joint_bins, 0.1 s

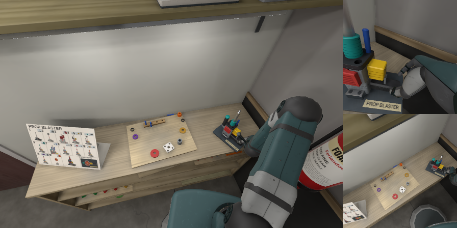R joints 23 62 114 -41 42, 565 -176 66, 39 27 -88, 57 -82 0, 25, tips 15 19 125, 15 74 126, 7 44 74. Torso joints 781. Base. Head 11 51. Camera 14 187 927, 61 12 -78, 19 -98 0

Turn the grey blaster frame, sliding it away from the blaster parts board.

128 132 125 126 128 66 128 128 128 128 128 128 128 128 128 128 128 128 128 128 128
